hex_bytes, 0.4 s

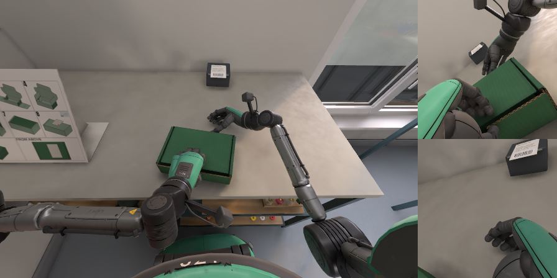R 18 456 412, -82 55 -13, -5 16 99, 73, tips 15 3 124, 21 91 126, 4 91 125, -13 91 122, -27 89 109. L -24 429 205, 10 94 33, -16 34 -93, 20, tips 17 -34 121, 20 -65 123, 4 -73 124, -12 -81 122, -27 -83 109. Base. Head -6 46. Camera 1282, 1 80 60, 100 -1 0

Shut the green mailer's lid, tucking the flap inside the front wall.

8008008008008008003D28008008008008008008008008008008008008008008007FD77770E7E38047FF9DE7C99DD89E81172D8367F37CA82880085B80080185D8017FC802801800800
